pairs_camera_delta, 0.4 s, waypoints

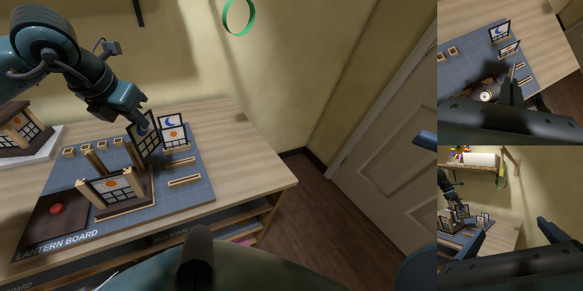R 322 -44 234, -57 -52 64, 77 -62 17, 110. L -184 -55 407, 17 39 91, 94 22 -27, 3. Base. Camera 477, 0 -72 -69

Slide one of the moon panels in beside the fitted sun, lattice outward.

R: position x=+0 y=+0 z=+0 | L: position x=-32 y=-10 z=-49 rotation rx=+0.3 ry=-19.4 rz=-17.1 grip=-3 | base forward=+0 left=+0 turn_left=+0.0
